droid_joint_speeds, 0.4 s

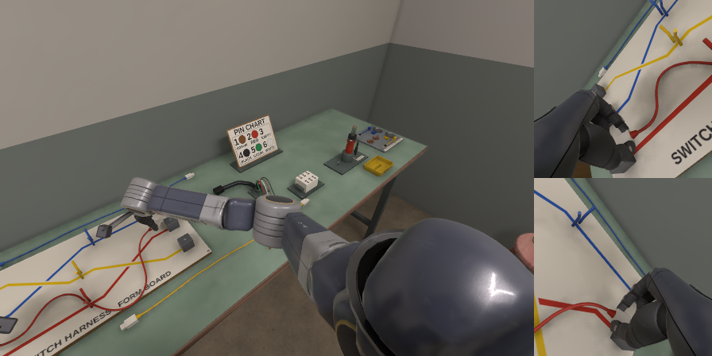R joints 13 65 -69 52 31 -60 29, 696 -114 68, 3 -18 -98, 99 15 0, 5, tips 15 32 125, 16 60 126, 6 45 63, -10 43 56, -22 41 51. L joints -29 40 55 85 -18 -71 -40, 597 263 69, 4 18 -98, -99 12 -2, 4, tips 16 -34 124, 16 -62 125, 6 -45 63, -11 -43 56, -22 -42 51. Torso joints 583. Base. Head -41 39. Camera 100 -56 655, 58 -51 -64, -65 -76 0

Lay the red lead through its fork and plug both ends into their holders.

[-0.11, -0.08, -0.01, -0.22, -0.07, 0.19, 0.01, 1.00, 0.000, 0.000, 0.000, 0.000, 0.000, 0.000, 0.000, 0.000, 0.000, 0.000, 0.000, 0.000, 0.000, 0.000, 0.000, -0.04, -0.14, 0.02, -0.11, 0.07, 0.21, 0.05, 1.00, 0.000, 0.000, 0.000, 0.000, 0.000, 0.000, 0.000, 0.000, 0.000, 0.000, 0.000, 0.000, 0.000, 0.000, 0.000, 0.001, 0.000, 0.000, 0.000, 0.00, 0.00]
